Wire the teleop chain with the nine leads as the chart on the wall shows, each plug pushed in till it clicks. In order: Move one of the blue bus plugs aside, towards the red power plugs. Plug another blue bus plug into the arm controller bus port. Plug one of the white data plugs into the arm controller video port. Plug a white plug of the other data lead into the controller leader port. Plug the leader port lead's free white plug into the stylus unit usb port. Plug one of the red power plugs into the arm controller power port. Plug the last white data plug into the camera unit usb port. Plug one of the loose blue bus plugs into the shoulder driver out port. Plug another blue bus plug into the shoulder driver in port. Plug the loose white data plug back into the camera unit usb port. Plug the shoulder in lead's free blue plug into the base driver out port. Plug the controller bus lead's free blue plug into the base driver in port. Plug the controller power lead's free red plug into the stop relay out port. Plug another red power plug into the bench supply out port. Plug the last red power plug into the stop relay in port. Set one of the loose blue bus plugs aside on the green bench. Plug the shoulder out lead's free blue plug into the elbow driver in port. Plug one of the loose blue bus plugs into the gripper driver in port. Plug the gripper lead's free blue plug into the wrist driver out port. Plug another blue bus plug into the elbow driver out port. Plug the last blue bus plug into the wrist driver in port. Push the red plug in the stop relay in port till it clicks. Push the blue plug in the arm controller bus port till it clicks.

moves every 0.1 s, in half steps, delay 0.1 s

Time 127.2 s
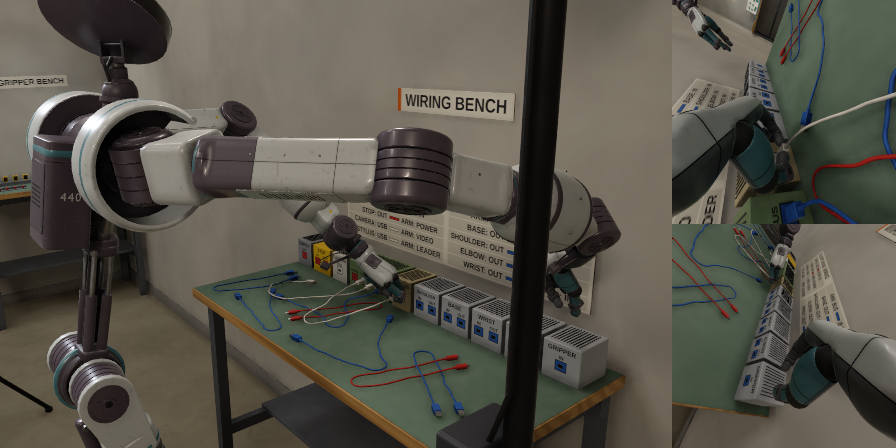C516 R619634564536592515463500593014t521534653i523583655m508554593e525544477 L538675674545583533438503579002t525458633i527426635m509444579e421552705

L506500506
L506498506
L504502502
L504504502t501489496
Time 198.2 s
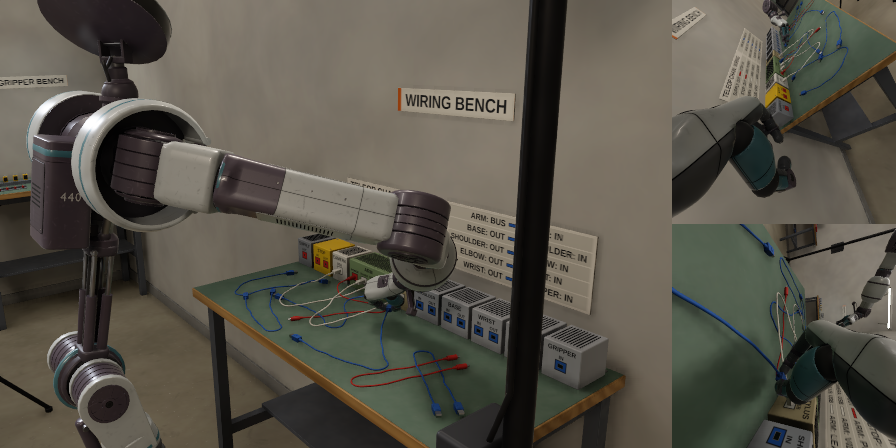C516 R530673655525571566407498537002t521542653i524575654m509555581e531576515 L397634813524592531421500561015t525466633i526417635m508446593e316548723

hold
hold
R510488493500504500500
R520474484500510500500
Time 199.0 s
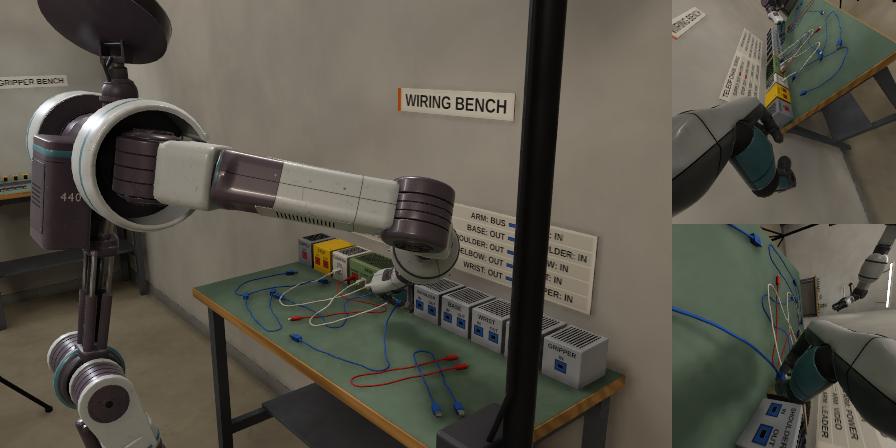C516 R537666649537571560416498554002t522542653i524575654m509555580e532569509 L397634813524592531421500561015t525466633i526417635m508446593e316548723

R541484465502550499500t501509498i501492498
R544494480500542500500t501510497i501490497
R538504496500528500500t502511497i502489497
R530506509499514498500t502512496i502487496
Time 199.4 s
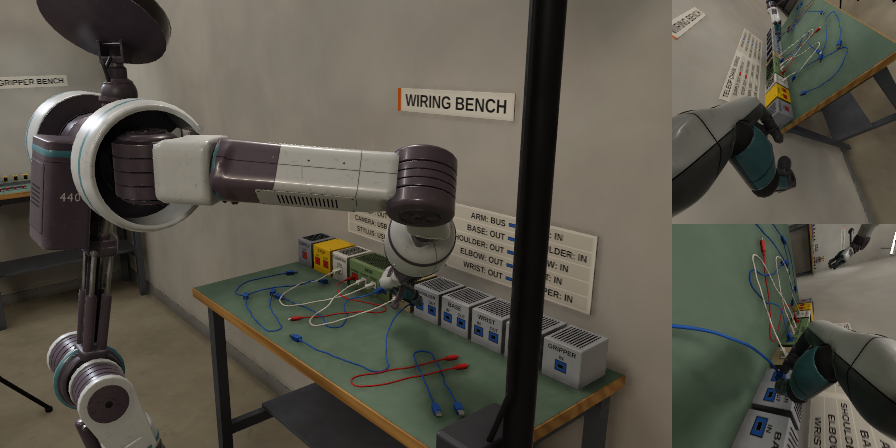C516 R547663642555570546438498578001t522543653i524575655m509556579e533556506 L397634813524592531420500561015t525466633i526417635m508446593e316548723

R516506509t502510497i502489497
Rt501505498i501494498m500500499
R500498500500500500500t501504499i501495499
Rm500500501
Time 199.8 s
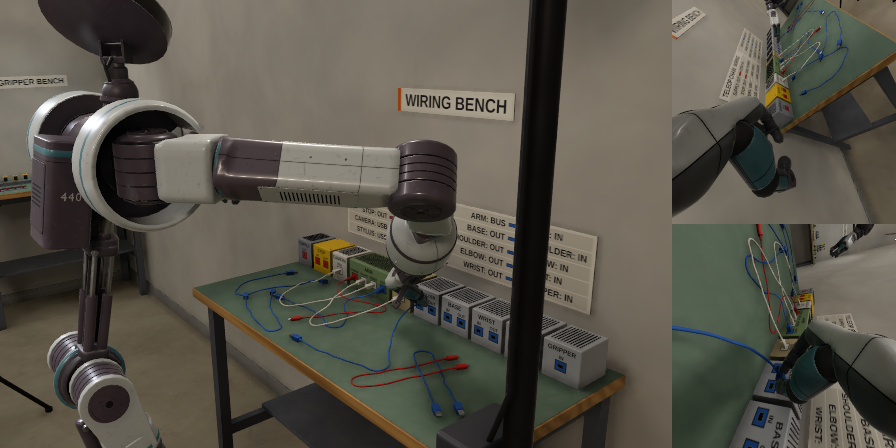C516 R550664644557570543441499580002t522543653i524575655m509556578e533555510 L397634813524592531421500561015t525466633i526417635m508446593e316548723

R498502501i500495499
R498516501499500503500
R497530502
R499538503498500504500
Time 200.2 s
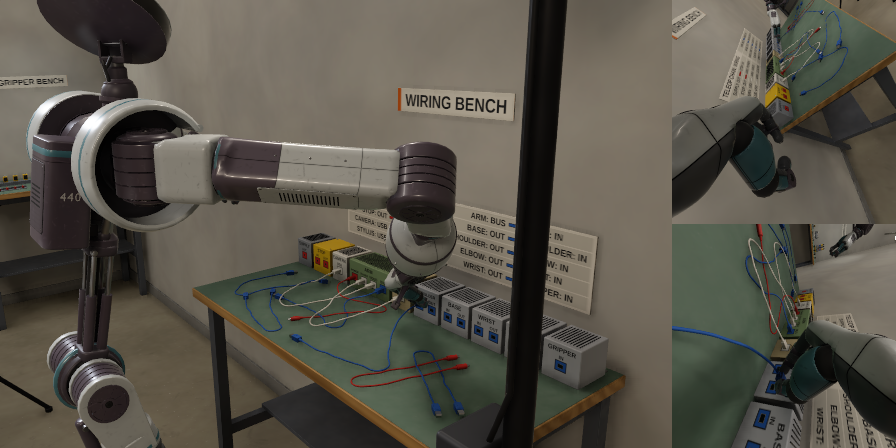C516 R549665644556571543441498581002t522543653i524575655m509556580e533556510 L397634813524592531421500561015t525466633i526417635m508446593e316548723

R502534506498498504500
R506524508
R507520507501500502500
hold
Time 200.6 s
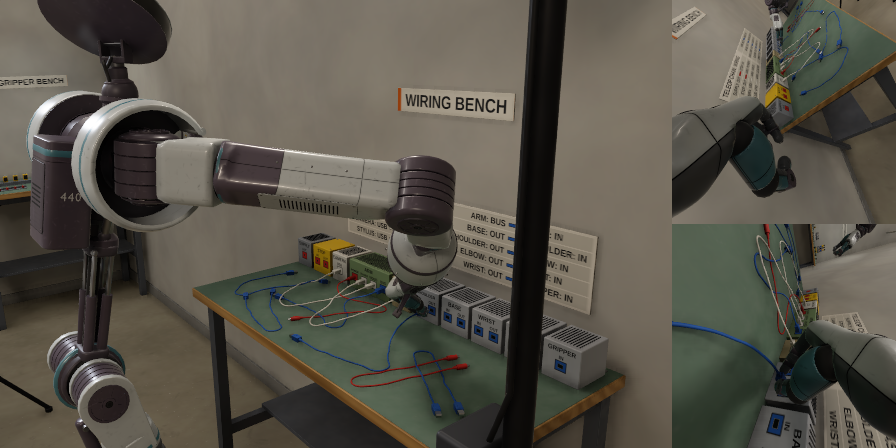C516 R550672645554572543440498580002t522543653i524575655m509556580e533562512 L397634813524592531420500561015t525466633i526417635m508446593e316548723

R503504501
hold
hold
hold
R504498499
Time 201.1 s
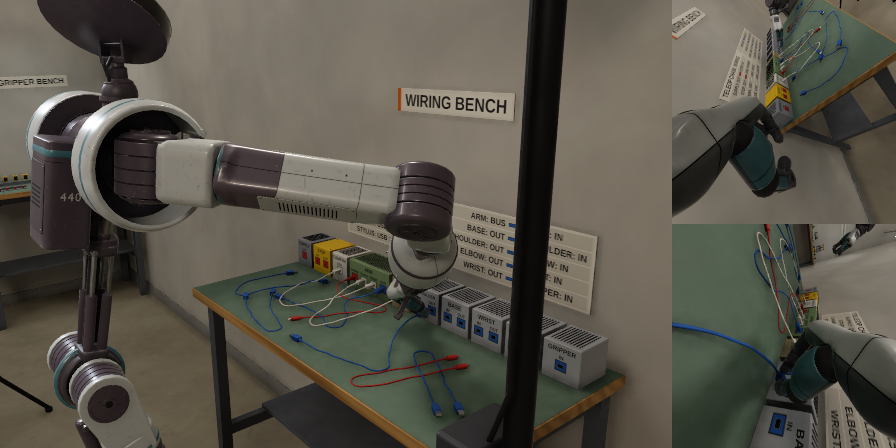C516 R550673646554572543440497580002t522543653i524575655m509556580e533564511 L397634813524592531421500561015t525466633i526417635m508446593e316548723

R508498502497500499500
R508498502
R506498506
R504504502
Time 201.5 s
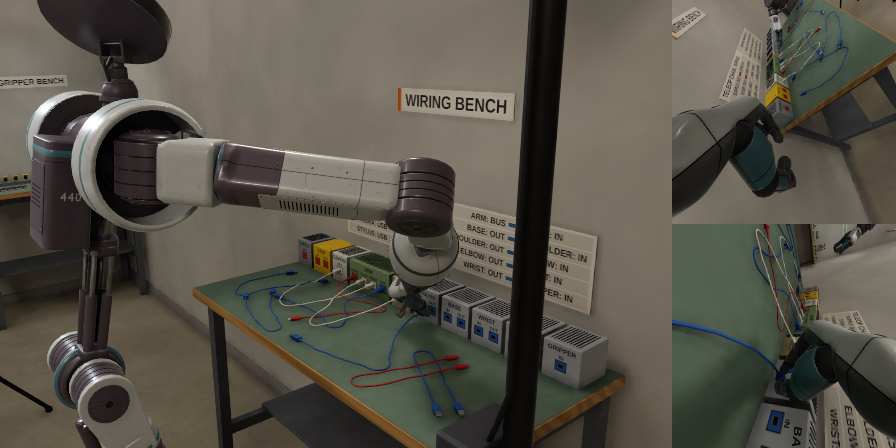C516 R552672646554573542440498580002t522543653i524575655m509556580e533563513 L397634813524592531420500561015t525466633i526417635m508446593e316547723

R505502504
R505500504
R505500504
R505500504
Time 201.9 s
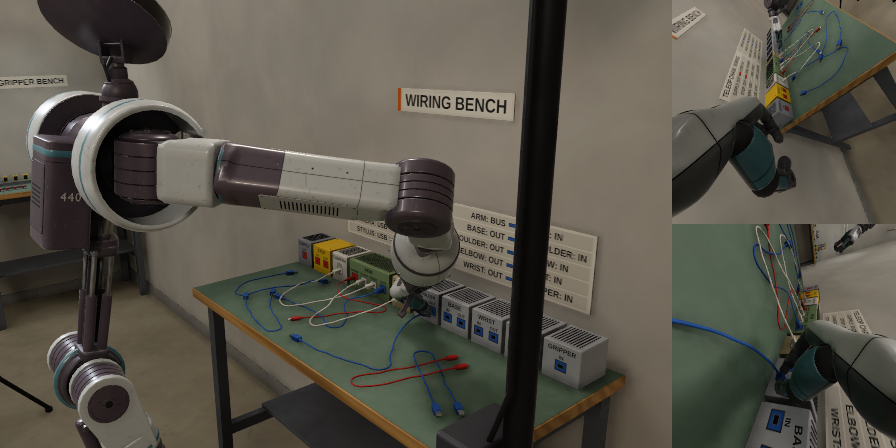C516 R553672647554573542440498580002t522543653i524575655m509556580e533563513 L397634813524592531421500561015t525466633i526417635m508446593e316548723

R505502504
R505500504i501494498
Rt500507498i501492497
Rt499508498i501491497m500500499
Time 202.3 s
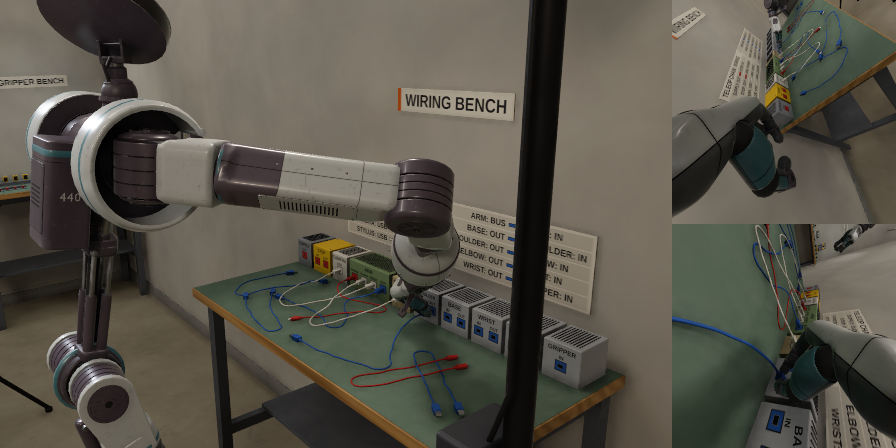C516 R553672647554573542440498580002t523543653i524575655m509556580e533563514 L397634813524592531421500561015t525466633i526417635m508446593e316548723

Rt500510497i502490497
Rt500512496i502488496
R505500504
R508500504
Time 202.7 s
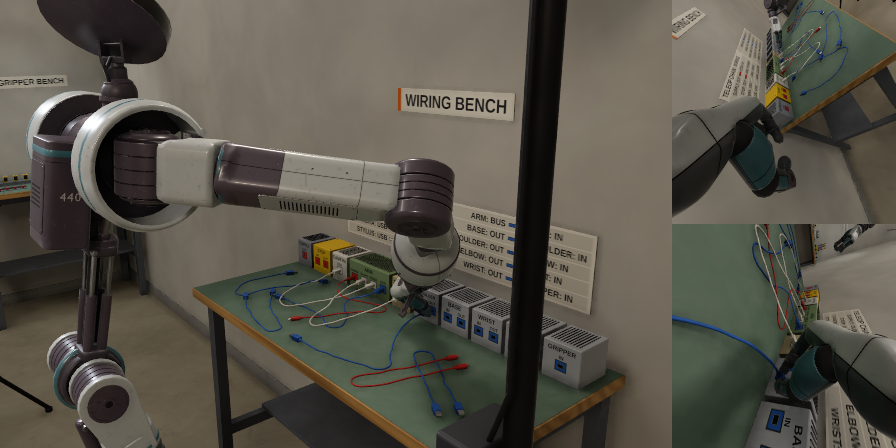C516 R553672647554573542440498580001t523543653i524574654m509556579e533563514 L397634813524592531421500561015t525466633i526417635m508446593e316548723

R509500506
R509500506
R509500506
hold
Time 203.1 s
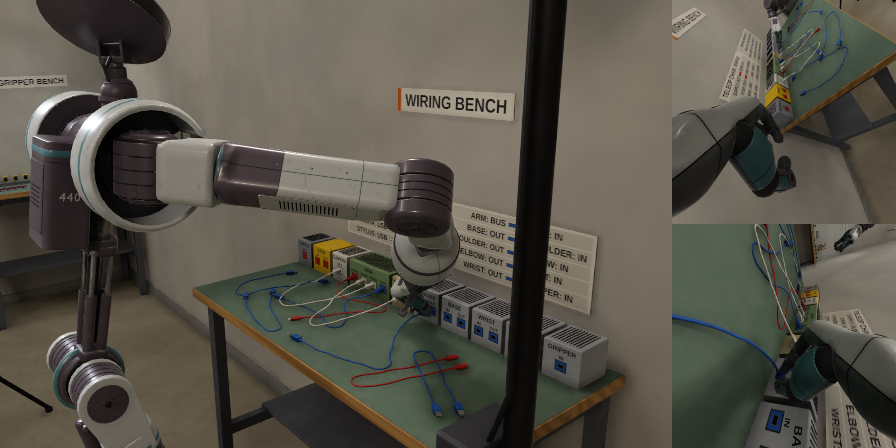C516 R553672647554573542440498580001t523544652i524575654m509556579e533563514 L397634813524592531421500561015t525466633i526417635m508446593e316548723

hold
R503502501502500499500
R498502497
R492502496
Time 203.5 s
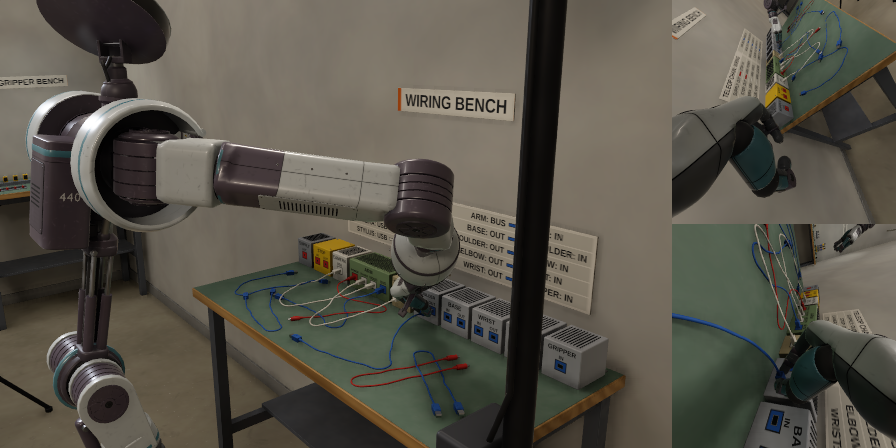C516 R553672647554573542440498580001t523544652i524575654m509556579e533563514 L397634813524592531420500561015t525466633i526417635m508446593e316548723

R488498496t499509498i502489497
R491498497t499504499i501493498
Rt500503500i501495499
Rt501504499
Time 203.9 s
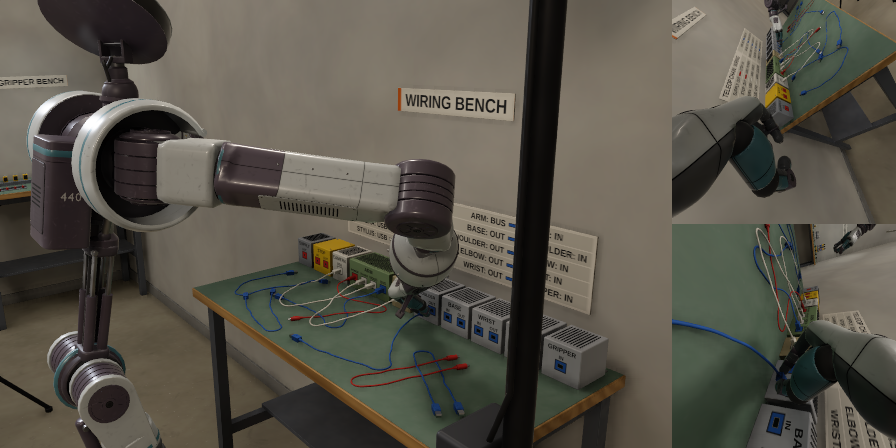C516 R552672647554572543440498580002t521543653i524575654m509556579e533563513 L397634813524592531421500561015t525466633i526417635m508446593e316548723

R500500500501500502500m500500501
Rt501506499i500494499
hold
hold
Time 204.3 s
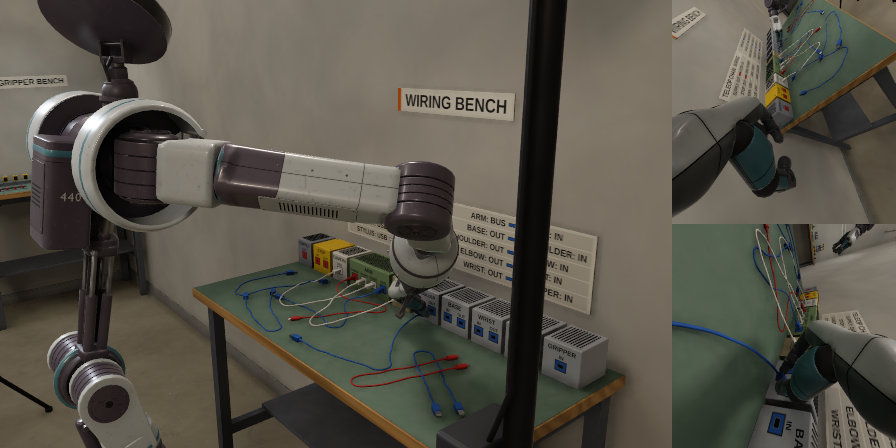C516 R552672647554573543440497580002t521542653i524575655m509556579e533564512 L397634813524592531421500561015t525466633i526417635m508446593e316548723

hold
R499500498498498504500
R499498498491496511500
R501494502488498515500
R503494505t501506498i501493498
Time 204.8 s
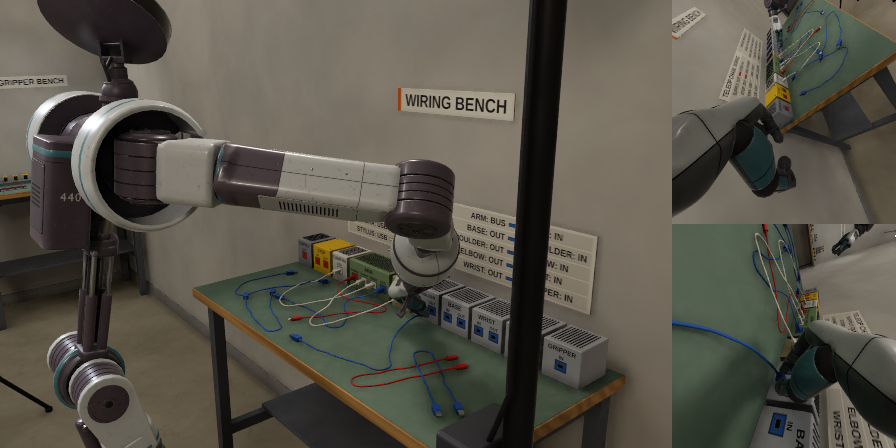C516 R551673646551575542439497579002t521543653i524575655m509556579e533562514 L397634813524592531420500561015t525466633i526417635m508446593e316548723

R504502502i501494498
R507502503
R508496504
R506498506
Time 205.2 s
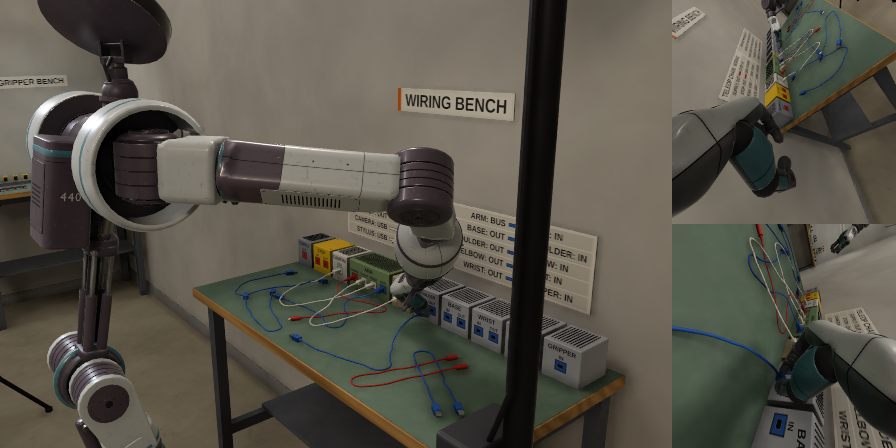C516 R552672647548579539439497579002t521542653i524574655m509556579e534559517 L397634813524592531421500561015t525466633i526417635m508446593e316548723

R505500504
R506500506
hold
Rt502507498
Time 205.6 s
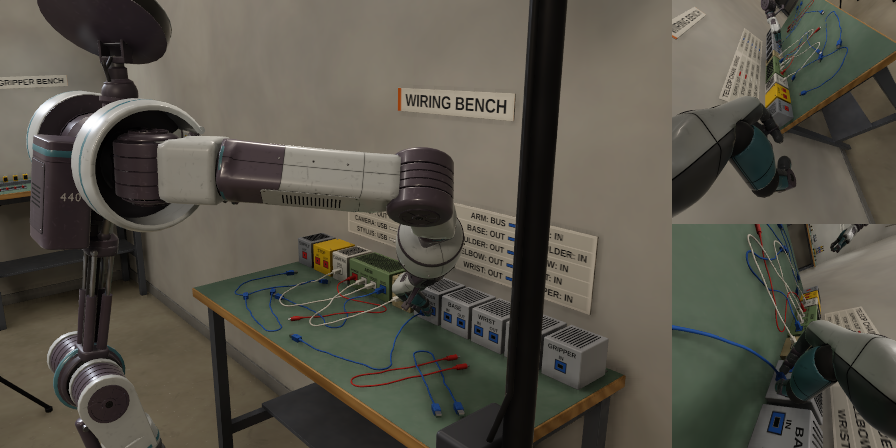C516 R553672648547579539439497579002t521542653i524574655m509556580e534559518 L397634813524592531421500561015t525466633i526417635m508446593e316548723

Rt501508498i501493498
Rt501510497i501491497m500500499
Rt501511497i501490497
R502502503t502513496i502488496
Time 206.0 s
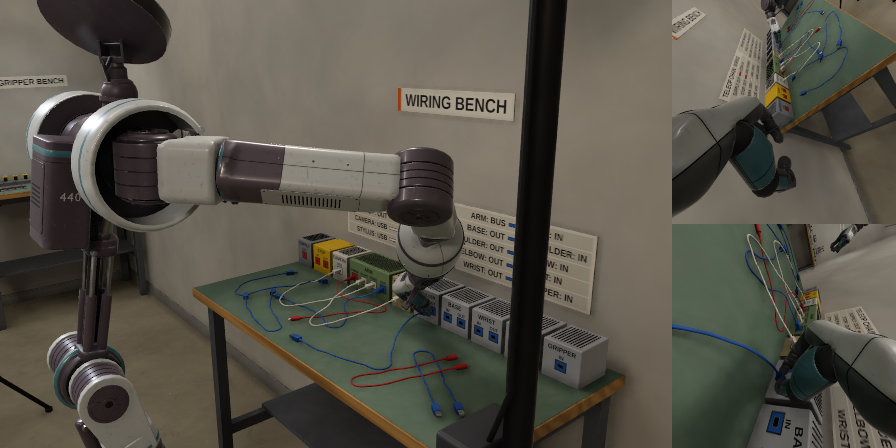C516 R553672648547579539439497579002t522543653i524574655m509556579e534559518 L397634813524592531421500561015t525466633i526417635m508446593e316548723

R505504504t502514496
R505504504i502488496
R508504504
Rt501513496
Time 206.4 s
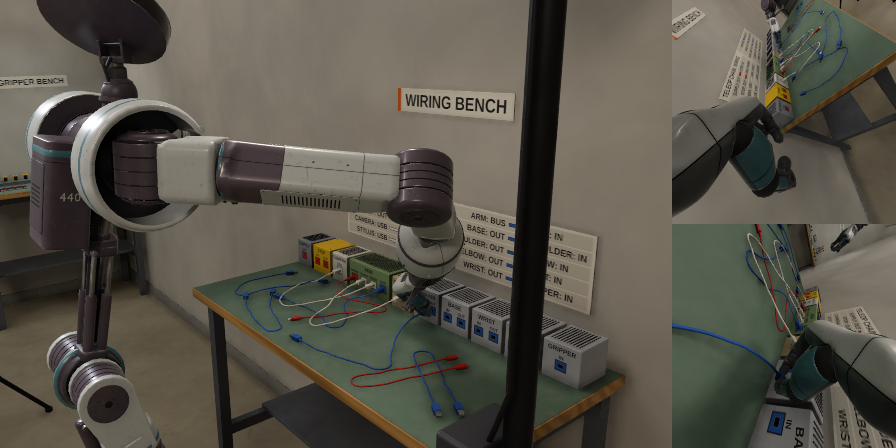C516 R553672648547579539439497579001t522543653i524574654m509556579e534560518 L397634813524592531421500561015t525466633i526417635m508446593e316548723

R506504506
R506504506
hold
hold
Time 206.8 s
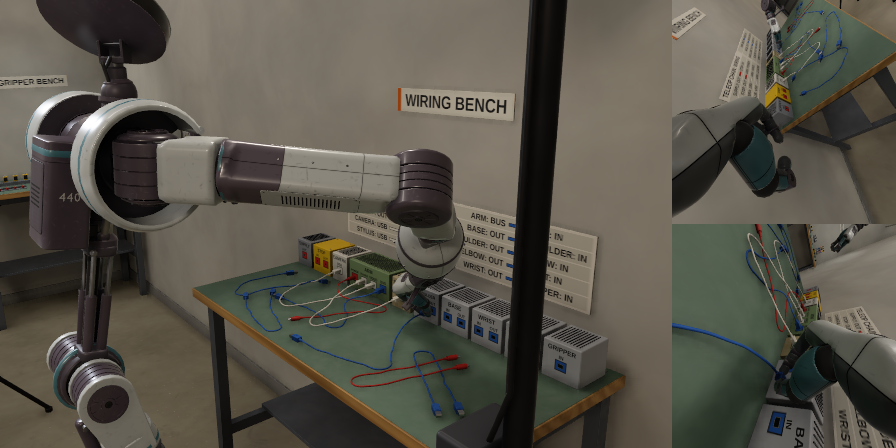C516 R553673648547579539439497579001t523543653i524573654m509556579e534560518 L397634813524592531421500561015t525466633i526417635m508446593e316548723

hold
R501502502
R495500496499500498500
R491502494
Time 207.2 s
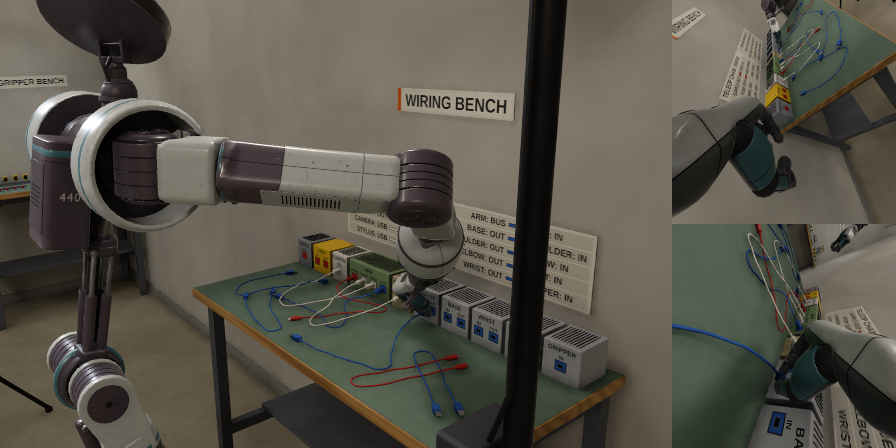C516 R553672648548579539439497579001t522543653i524573654m509556579e534560518 L397634813524592531421500561015t525466633i526417635m508446593e316548723

R489502491t501512497i501490497
R493502493t501507498i501494498
Rt501506499i501496499
hold
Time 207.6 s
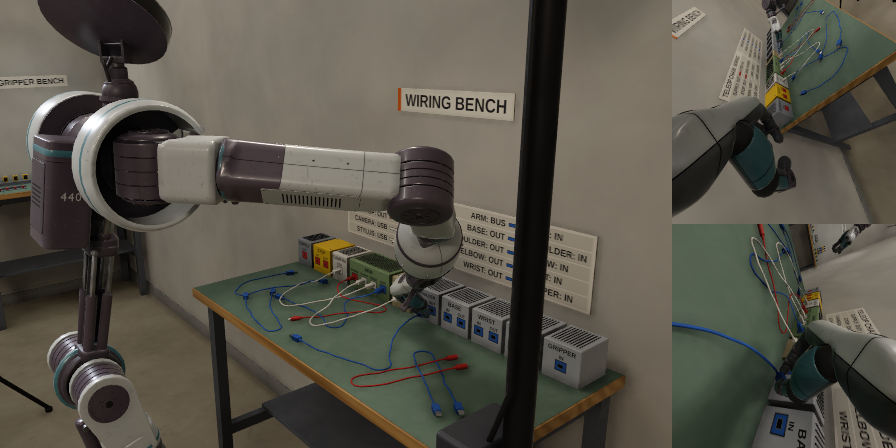C516 R551673646548579539439498579002t522543653i524574655m509556579e534559517 L397634813524592531421500561015t525466633i526417635m508446593e316548723

Rm500500501
R500500500
R499500498505502497500
R498500497507504493500
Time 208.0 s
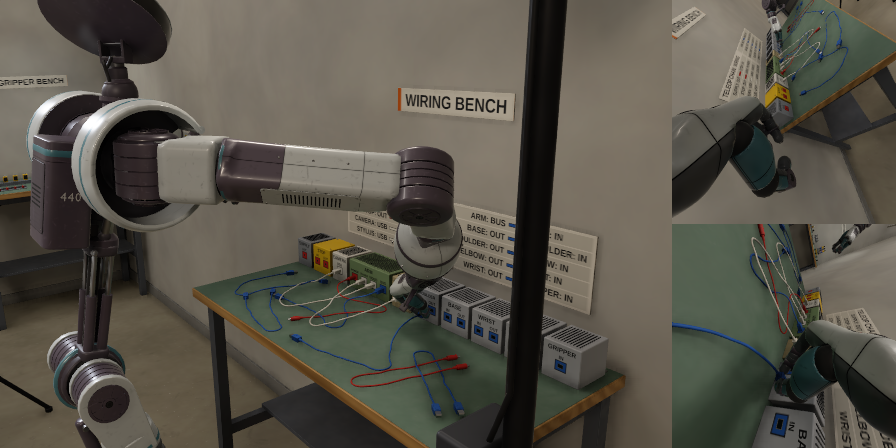C516 R551673646548578539439498579002t522543653i524575655m509556579e534559517 L397634813524592531421500561015t525466633i526417635m508446593e316548723

R501502497506504494500t501506498i501493498
R504498502i500494498
R506498506502500499500
R504500507
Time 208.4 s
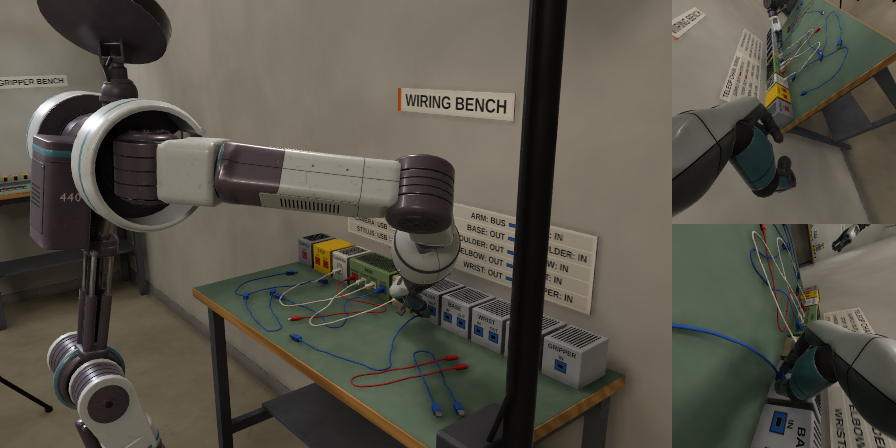C516 R552673646551575541441497581002t522543653i524575655m509556579e533561514 L397634813524592531420500561015t525466633i526417635m508446593e316548723

R506500506
R505500504
R504502502
R504502502
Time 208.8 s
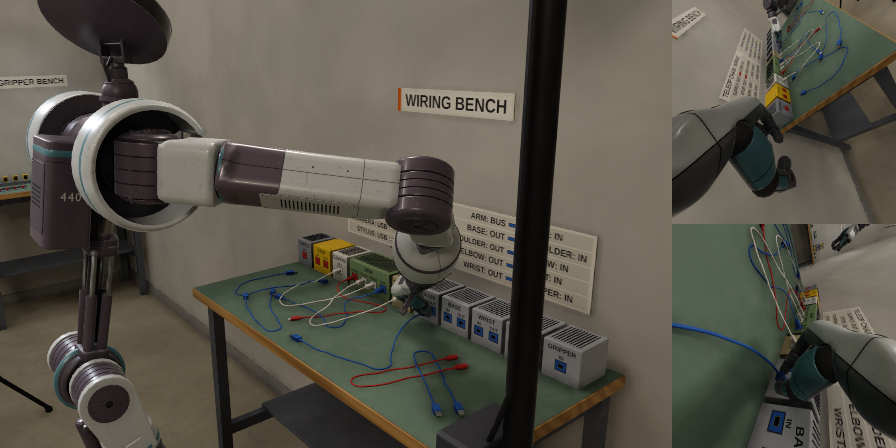C516 R553673647551575541441497580002t522543653i524575655m509556580e533562515 L397634813524592531421500561015t525466633i526417635m508446593e316548723

hold
hold
hold
hold
hold
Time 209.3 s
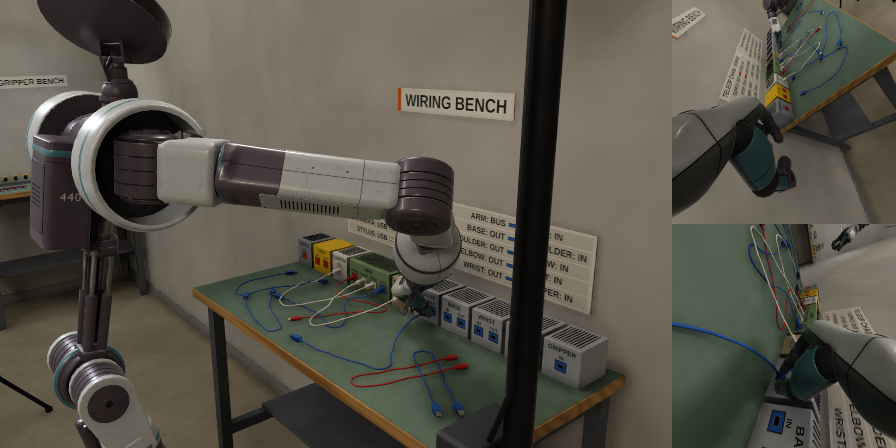C516 R553673648551575541441497580002t522543653i524575654m509556580e533563515 L397634813524592531421500561015t525466633i526417635m508446593e316548723

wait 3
Rt500506498
R504500502t500508498i501492498
R505500504t500509498
R506500506t501509497i502491497m500500499
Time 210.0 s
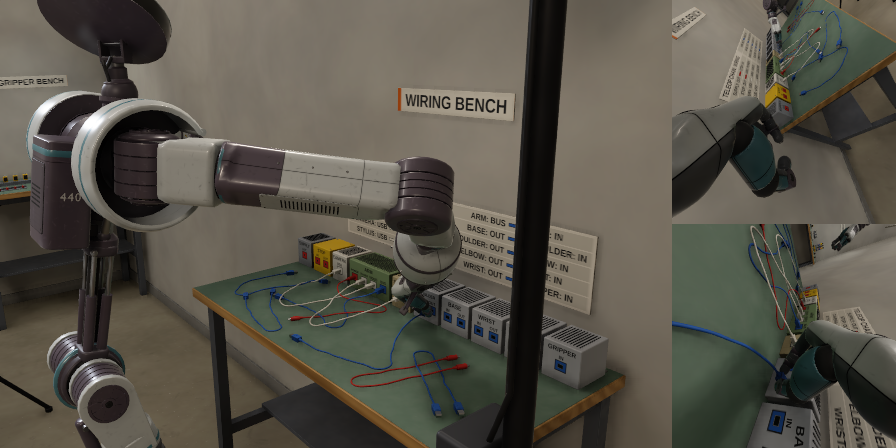C516 R554673648551575541441497580002t522543653i524575654m509556580e533563515 L397634813524592531421500561015t525466633i526417635m508446593e316548723

R508502504t501512497i502489497
R509502506t501514496i502486496
R509502506t501516495i502485495
R509500506t501514496i502487496
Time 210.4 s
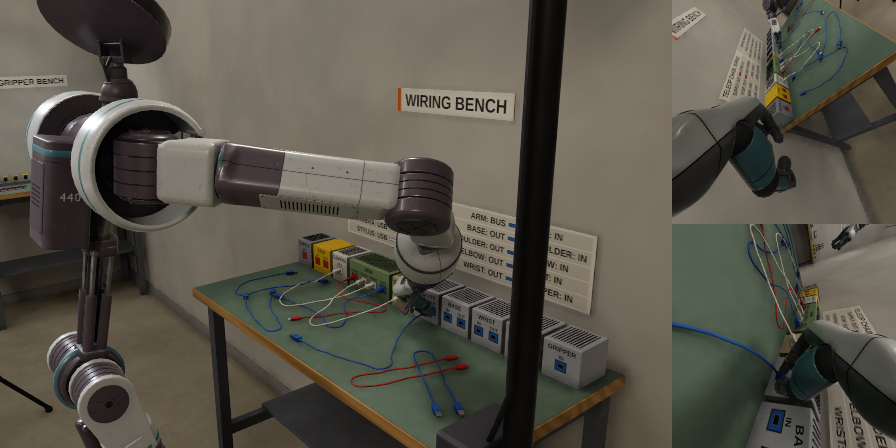C516 R554673648551575541441497580001t522543653i524574655m509556579e533563516 L397634813524592531421500561015t525466633i526417635m508446593e316548723

R512500507t501516495i502485495
R513502508t501518494i502483494
R514502510t501520493i503481493
R515502512
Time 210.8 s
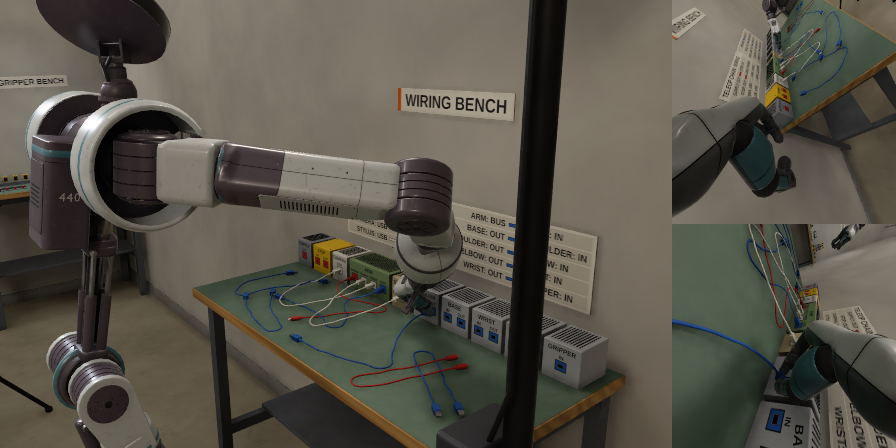C516 R555673649551575541440497580001t522543653i524574654m509556579e533563516 L397634813524592531421500561015t525466633i526417635m508446593e316548723

R517502510
R519502511
R517504510
hold
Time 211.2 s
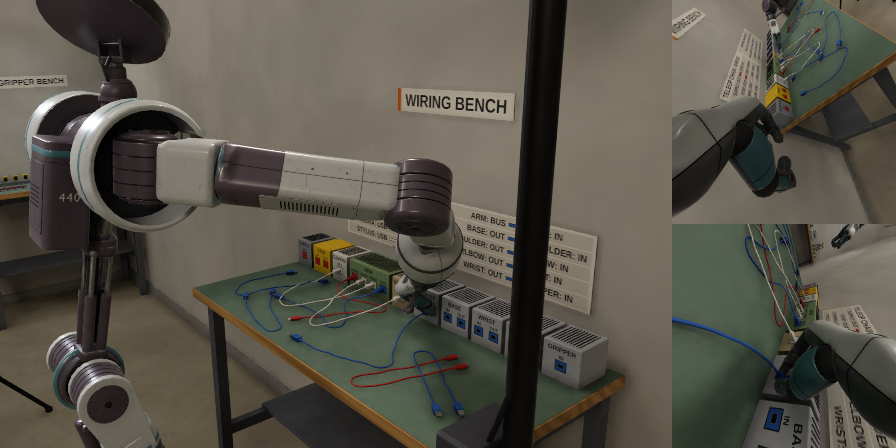C516 R556673650551576541440497580001t523544653i525574654m509556579e533564517 L397634813524592531420500561015t525466633i526417635m508446593e316548723

hold
hold
R509502506
R504502502
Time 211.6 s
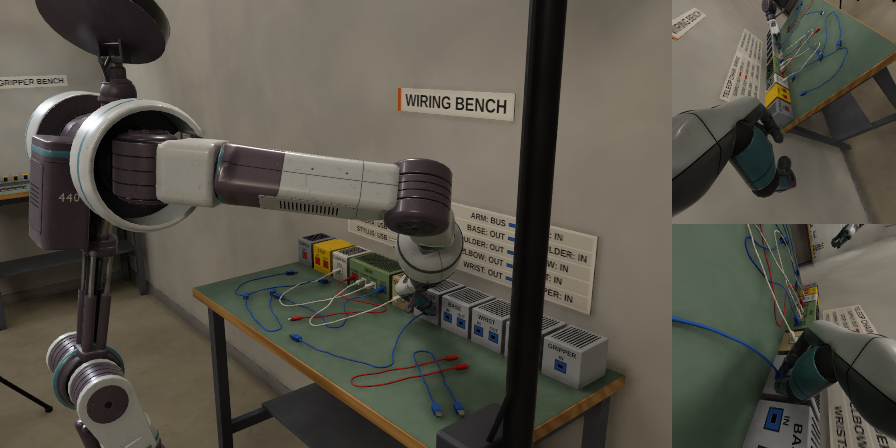C516 R556673650551576541440497580001t523544653i525574654m509556579e533564517 L397634812524592531421500561015t525466633i526417635m508446593e316548723

R502504499
R499504498
R499502498
hold
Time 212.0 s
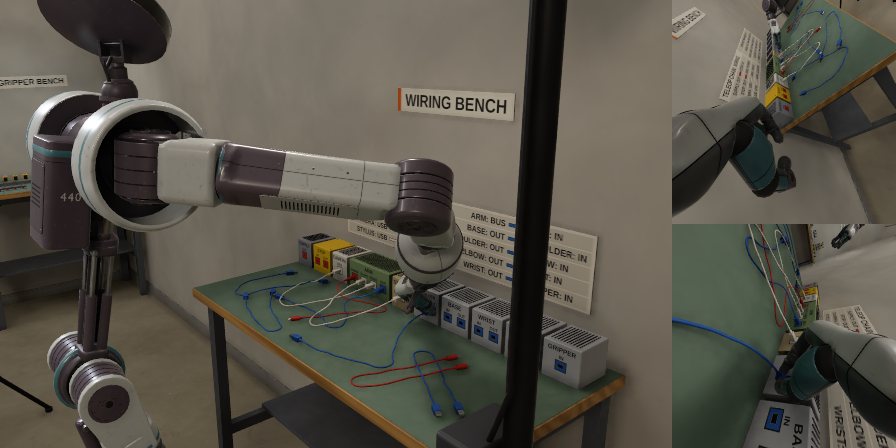C516 R556673649552575541441497580001t522544653i524574654m509556579e533564517 L397634813524592531420500561015t525466633i526417635m508446593e316548723

hold
R499502498t502517494i503483494
Rt502518494i503481494
Rt502519493i503480493
hold
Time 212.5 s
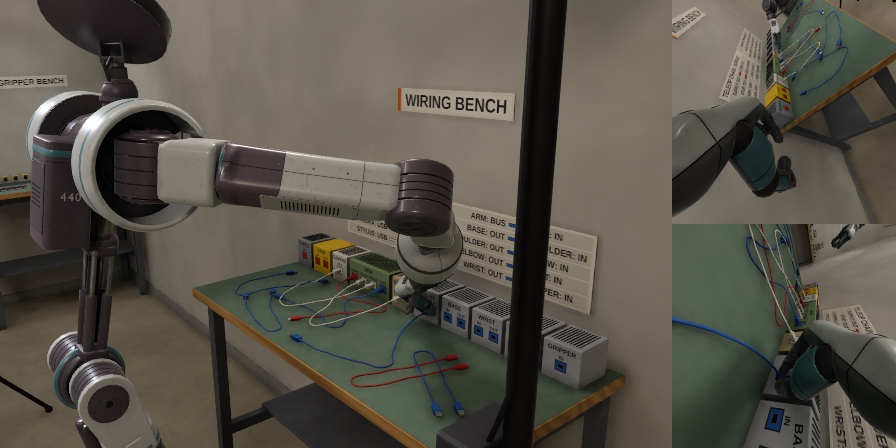C516 R556673649552575541441497580001t522544653i525574655m509556579e533564516 L397634813524592531421500561015t525466633i526417635m508446593e316548723

Rt503519493
R499500498
Rt502514496i502485495
Rt501505499i501495499
Rt500499500i500501500
R499500498
Rt500499500
Ri500500499
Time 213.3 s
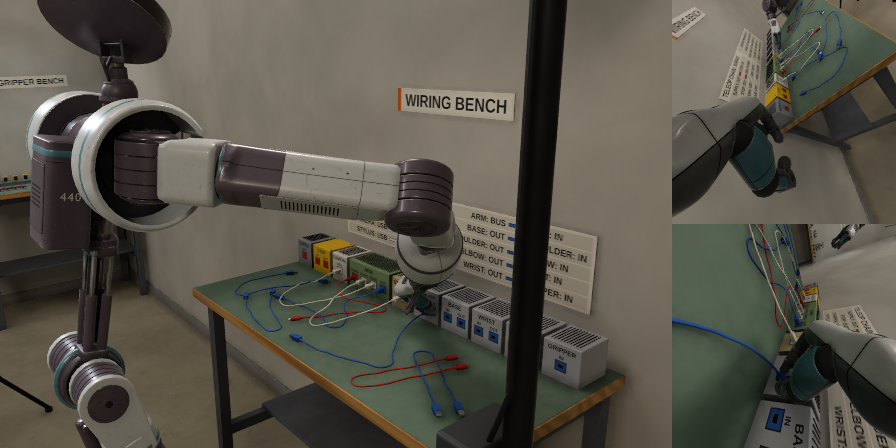C516 R555673649551575541441497580003t521542653i524576655m509556579e533564516 L397634813524592531421500561015t525466633i526417635m508446593e316548723

Rt501497500i500502500
Rt500492500i499507500m500499503
Rt500493500i499507500m500500505
Ri499503500m500499510
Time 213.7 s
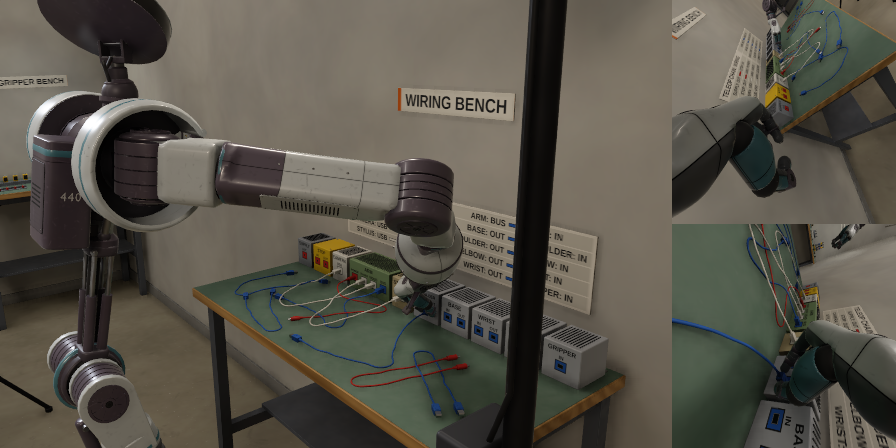C516 R555673649551575541441497580010t521537653i523581655m509555580e533564516 L397634813524592531421500561015t525466633i526417635m508446593e316548723

hold
Ri500499500m500501505
R497498499t500499500m500500503
R487486492m500500503
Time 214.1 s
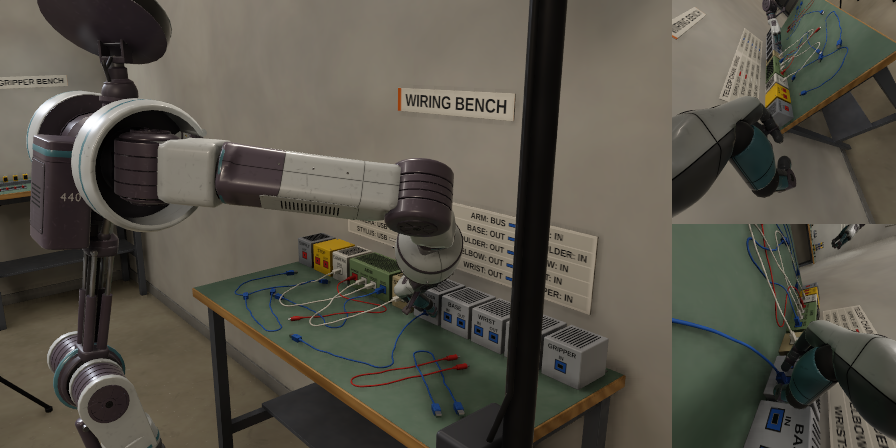C516 R555673649551575541441497580014t521534653i523582655m509555589e533563516 L397634813524592531420500561015t525466633i526417635m508446593e316548723

R474472484501500502500
R459460482m500500502
R447460490
R436466524
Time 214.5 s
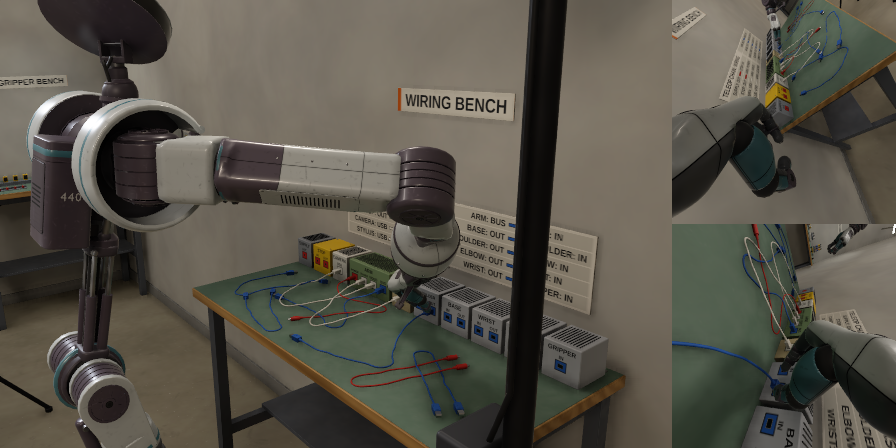C516 R549667646551575542441496580014t521534653i523582655m509554592e534558513 L397634813524592531421500561015t525466633i526417635m508446593e316548723

R429476560498498501500e506444583
R420482595e503448621
R418484611497498499500e495454636
R413490614
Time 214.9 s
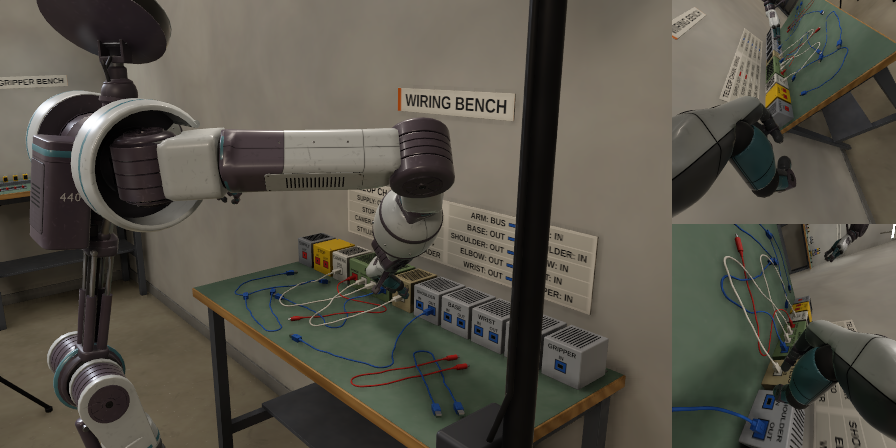C516 R534662659550576542440496580014t521534653i523582655m509554592e534548526 L397634813524592531420500561015t525466633i526417635m508446593e316547723

R413488614497498499500
R413488614
R414490616500498500500e462480637
R413498614500496500500e454488632
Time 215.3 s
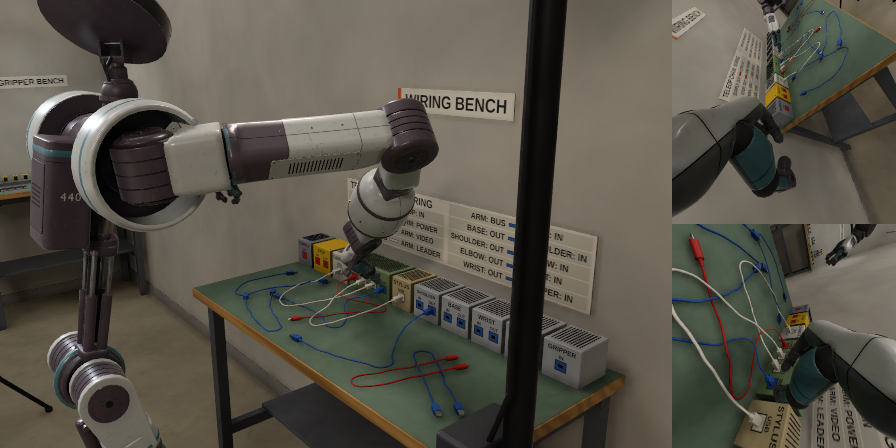C516 R516660682550576541439497579014t521534653i523582655m509554592e530541555 L397634813524592531420500561015t525466633i526417635m508446593e316547723

R413500614e448496627
R414502616e449516610
R410506614500498500500e453542595
R412508613e456560581
